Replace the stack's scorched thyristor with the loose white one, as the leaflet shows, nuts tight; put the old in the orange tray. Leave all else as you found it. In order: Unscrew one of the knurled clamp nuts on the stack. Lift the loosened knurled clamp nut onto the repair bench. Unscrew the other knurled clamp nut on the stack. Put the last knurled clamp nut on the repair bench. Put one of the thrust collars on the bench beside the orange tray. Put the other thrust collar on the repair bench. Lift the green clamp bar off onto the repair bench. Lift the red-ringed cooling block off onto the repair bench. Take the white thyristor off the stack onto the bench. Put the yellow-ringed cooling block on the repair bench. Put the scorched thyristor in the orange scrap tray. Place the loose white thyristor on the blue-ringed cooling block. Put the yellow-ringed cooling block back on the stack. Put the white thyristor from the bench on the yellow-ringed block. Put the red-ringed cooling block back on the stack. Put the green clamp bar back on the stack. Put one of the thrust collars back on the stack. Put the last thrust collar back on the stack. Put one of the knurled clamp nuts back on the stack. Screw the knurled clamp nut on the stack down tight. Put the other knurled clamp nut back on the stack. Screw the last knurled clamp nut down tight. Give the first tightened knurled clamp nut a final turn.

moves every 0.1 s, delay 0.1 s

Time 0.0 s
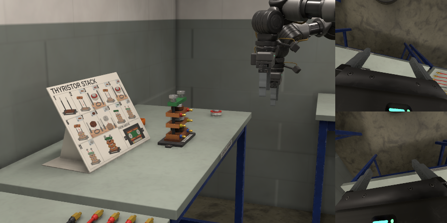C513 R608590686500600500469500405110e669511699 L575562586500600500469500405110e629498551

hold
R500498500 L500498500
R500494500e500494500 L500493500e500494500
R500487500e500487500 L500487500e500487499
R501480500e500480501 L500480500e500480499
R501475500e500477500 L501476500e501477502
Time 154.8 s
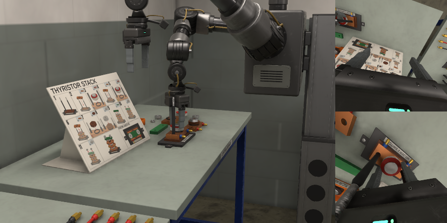C513 R507609663500600500553500415054e517508714 L475544593500600500469500405110e504461539

hold
R501502501
R501500501
R501498501
R500497501
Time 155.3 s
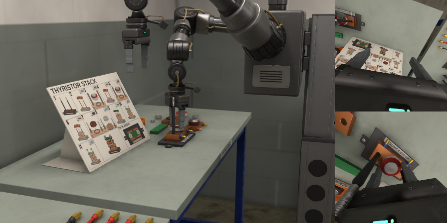C513 R507609663500600500553500415054e517508714 L475544592500600500469500405110e504461539

hold
hold
hold
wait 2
R501499500
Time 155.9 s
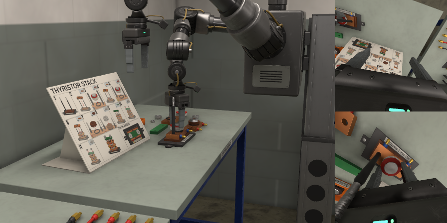C513 R507609663500600500553500415054e517507715 L475544593500600500469500405110e504461539

R502499501
hold
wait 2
R500500500
R500500499
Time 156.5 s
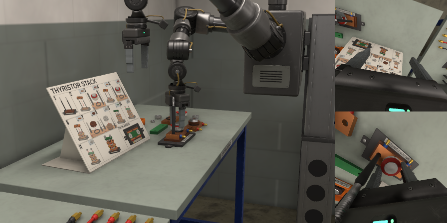C513 R507608663500600500553500415054e517507715 L475544593500600500469500405110e504461539

R500501499
R500503500
hold
hold
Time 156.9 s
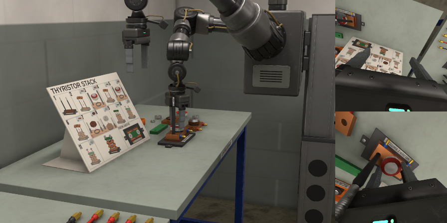C513 R507609663500600500553500415054e517508714 L475544593500600500469500405110e504461539

R500499500
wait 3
R500500500500500500516
hold
hold
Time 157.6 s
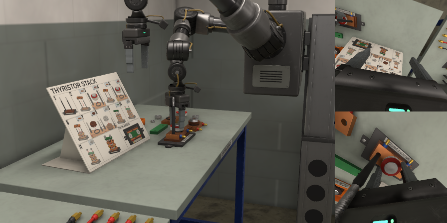C513 R507609663500600500553500415054e517508714 L475544593500600500469500405110e504461539

hold
hold
R501494500
R501485500
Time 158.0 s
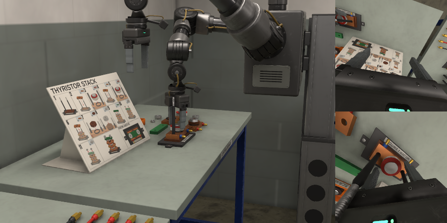C513 R507609663500600500553500415070e517508714 L475544593500600500469500405110e504461539

R500470500
R500456500
R500446500e511457506
R501442500
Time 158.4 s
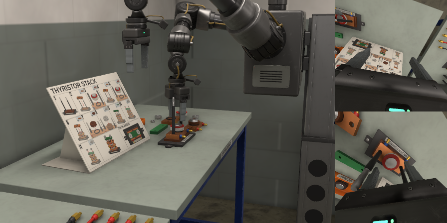C513 R507599663500600500553500415070e518500716 L475544593500600500469500405110e504461539

R501444500500500500500
R501446502
R499457512500497500500
R498472525499494501500
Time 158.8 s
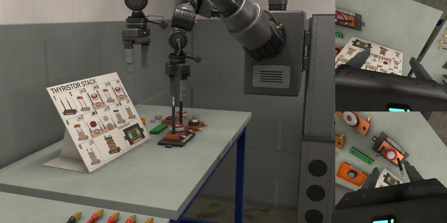C513 R508577663500600500553500415070e524484718 L475544592500600500469500405110e504461539

R497487540499490501500e517488536
R496496551499487501500e519494543
R495499557499485502500e522498548
R496501559498484502500e525503551
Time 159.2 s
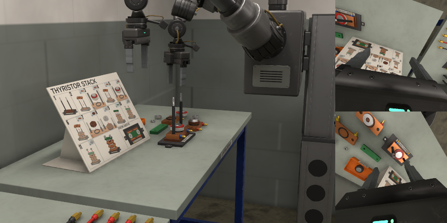C513 R506569677498600499563500422070e531478731 L475544593500600500469500405110e504461539

R496500558498485502500e527503548
R496502558498485501500e528505544
R496507556499485502500
R496515554499485502500
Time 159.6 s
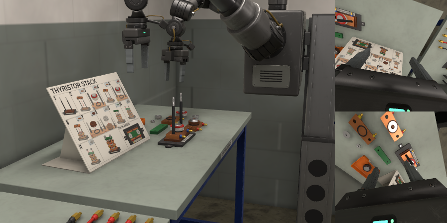C513 R504569700496600495578500437070e541479750 L475544593500600500469500405110e504461538

R497526549499487501500
R497535544499489501500
R497542539499490501500e508528521
R497545536499490501500e507527518
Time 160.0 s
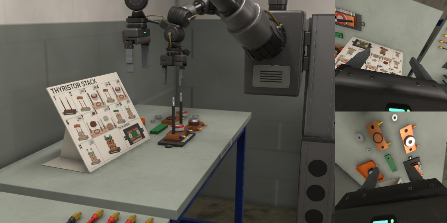C513 R503578720496600492588500452070e549487764 L475544593500600500469500405110e504461538

R498548534499491501500
R498548531499492501500
R499548524499494501500
R499546516499496501500
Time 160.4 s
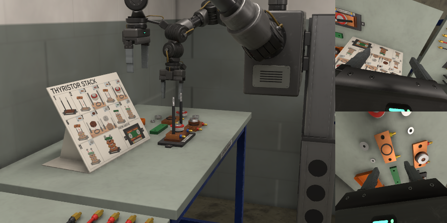C513 R502597733496599490593500464070e550499770 L475544593500600500469500405110e504461538

R500537507
R500523502
R500511499501500500500
R500504499
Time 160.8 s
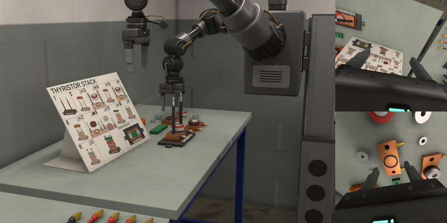C513 R502612738496599489594500467070e550510771 L475544593500600500469500405110e504461539

hold
hold
R499505500e498500499
R499510499e496504497
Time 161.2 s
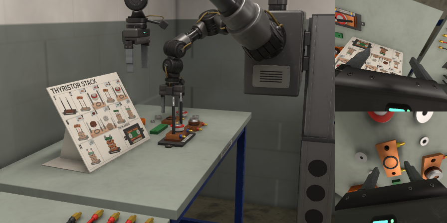C513 R502613737496599489594500467070e549510771 L475544593500600500469500405110e504461539

R499516499
R500519499
R500518499e500520502
R500515500
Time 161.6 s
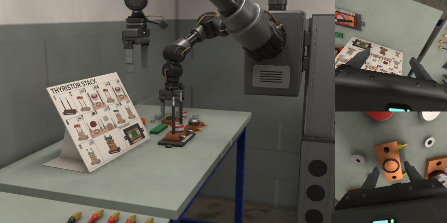C513 R501619737496599489594500467070e547513770 L475544593500600500469500405110e504461539

R501509500
R500503500
hold
R500500500500500500460
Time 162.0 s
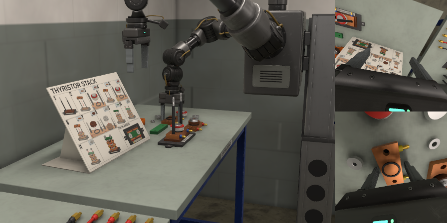C513 R501622737496599489594500467070e547518770 L475544593500600500469500405110e504461539

R500500500500500500460
R500500501500500500460
R500500500500500500460
R500500500500500500490
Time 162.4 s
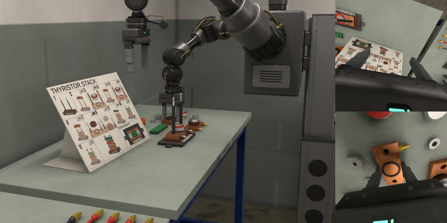C513 R501622737496599489594500467054e547518770 L475544593500600500469500405110e504461539

R500500500500500500490
R500500500500500500490
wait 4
R500491500
R500481500
R499463500
R500448498
R501440493
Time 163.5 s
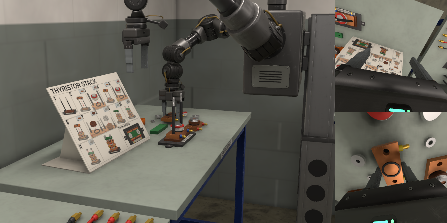C513 R501617737497599489594500467054e549514771 L475544593500600500469500405110e504461539

R502440485e506462498
R502445476e501465493
R502447469e498466489
R502449465e496468487
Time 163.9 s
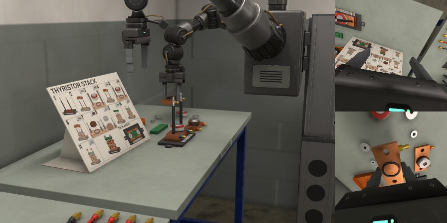C513 R502595733496599489594500467054e551501771 L475544593500600500469500405110e504461539

R503450463e495468484
R504454460e493470481
R504460456e490473478
R504470450e485478474
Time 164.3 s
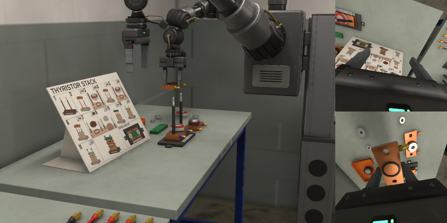C513 R503577719496599490594500467054e549489765 L475544593500600500469500405110e504461539

R504479445e480483470
R505489442e476489466
R505494441e475493463
R505497442e475496461
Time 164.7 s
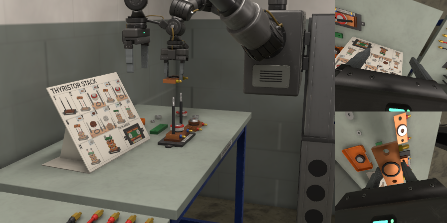C513 R504569698496599490594500467054e542482753 L475544593500600500469500405110e504460539

R505497443e476496459
R505497443e478495456
R505500447e480498457
R504507458e483505465
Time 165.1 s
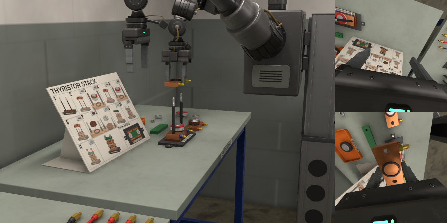C513 R506568676497599490594500467054e532481737 L475544593500600500469500405110e504460539

R503514473e487510478
R502515488e491512488
R501511498e496507497
R500505502e498505500
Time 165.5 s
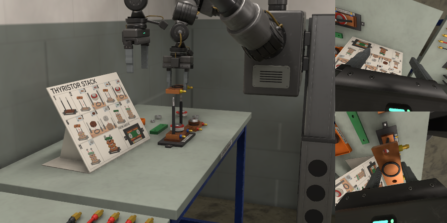C513 R507574663497599490594500467054e526484726 L475544592500600500469500405110e504461539

Re500501501
hold
hold
hold
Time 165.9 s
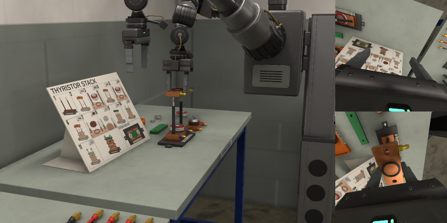C513 R507575663497599489594500467054e525486726 L475544593500600500469500405110e504461539

R501502500
R501507500
R502514500
R501517500
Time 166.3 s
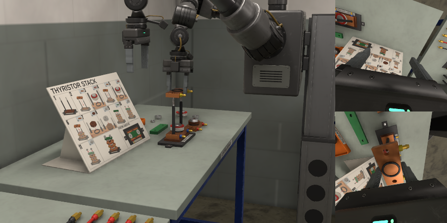C513 R507577663497599489594500467054e525487726 L475544593500600500469500405110e504461539

R501519500
R500518500e495513498
R501520500e495514498
R501523500e495516497
